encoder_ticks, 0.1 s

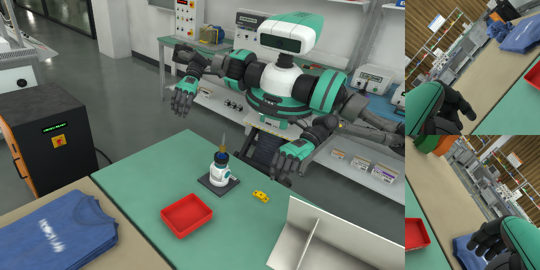R joints 116 80 -90 136 67 -57 37, 469 -187 296, 37 2 -93, 84 43 34, 45, tips 15 16 124, 21 77 125, 4 77 125, -12 77 122, -27 79 110. L joints 42 77 -29 136 48 -56 37, 490 209 227, 41 -1 -91, -85 37 -38, 19, tips 15 -23 124, 15 -71 125, 6 -43 74, -10 -40 66, -22 -40 59. Torso joints 251. Base. Camera 1130 367 763, -68 -48 -55, -60 80 5
3366,2958,1024,3593,2815,1404,2467,45,15,16,124,21,77,125,4,77,125,-12,77,122,-27,79,110,2529,2924,1712,3600,2589,1413,2471,19,15,-23,124,15,-71,125,6,-43,74,-10,-40,66,-22,-40,59,251,0,0,2048

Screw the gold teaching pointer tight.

3347,3002,1026,3577,2771,1399,2478,46,15,16,124,22,76,125,4,77,125,-12,77,122,-27,79,110,2529,2923,1712,3599,2589,1413,2470,19,15,-23,124,15,-71,125,6,-44,74,-10,-40,65,-22,-40,59,251,0,0,2048
